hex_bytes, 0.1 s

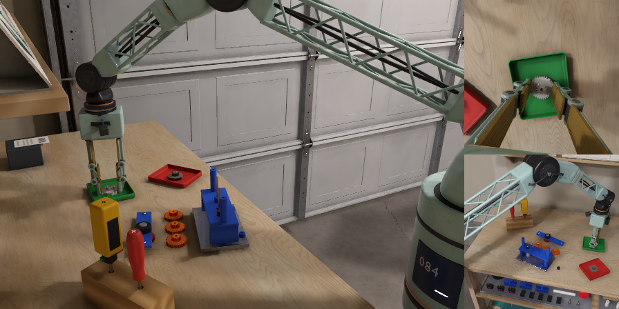R -380 593 1237, 0 100 0, -98 0 -18, 47. Camera 1482, 0 37 93, 100 0 0

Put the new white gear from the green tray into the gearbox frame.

7FF8017CC800800800CBE
